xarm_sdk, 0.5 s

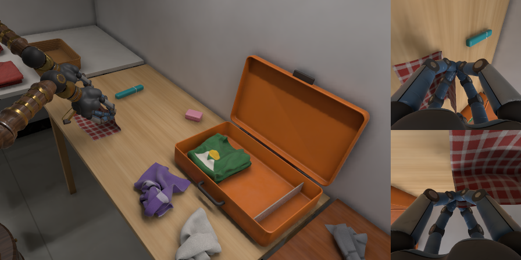R 794 -101 98, 68 0 -73, 52 70 48, 3, tips 0 -10 177, 10 0 177, 1 12 178, -7 1 175. L 796 124 97, 68 0 -74, 53 70 48, 0, tips 0 10 177, 10 1 176, 1 -10 177, -10 1 177. Base. Camera 369 -1096 850, 54 58 -61, 77 -63 8
right.set_servo_cartesian([794.4, -100.9, 98.2, 146.7, 28.7, 125.9])
right.set_gripper_position(11)
right.move_thumb(0.0, -10.0, 177.4)
right.move_index(10.1, -0.5, 176.9)
right.move_middle(0.6, 12.1, 177.9)
right.move_ring(-7.1, 1.3, 174.6)
left.set_servo_cartesian([796.1, 123.8, 97.4, 146.9, 28.5, 125.9])
left.set_gripper_position(0)
left.move_thumb(0.0, 9.9, 177.1)
left.move_index(9.7, 0.6, 175.9)
left.move_middle(0.9, -9.8, 176.5)
left.move_ring(-10.5, 1.1, 177.2)
base.move(0.0, 0.0, 0.0)

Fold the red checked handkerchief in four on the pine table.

right.set_servo_cartesian([767.7, -101.4, 78.8, 145.7, 29.1, 125.4])
right.set_gripper_position(0)
right.move_thumb(0.0, 9.1, 164.6)
right.move_index(-18.3, 0.3, 156.6)
right.move_middle(-0.1, -17.8, 156.5)
right.move_ring(17.0, -0.2, 157.0)
left.set_servo_cartesian([768.3, 124.7, 77.4, 145.9, 29.1, 125.3])
left.move_thumb(0.0, -8.6, 164.5)
left.move_index(-17.0, 0.0, 156.3)
left.move_middle(0.2, 18.5, 155.8)
left.move_ring(18.6, -0.1, 155.2)
base.move(-0.1, 0.0, 0.0)
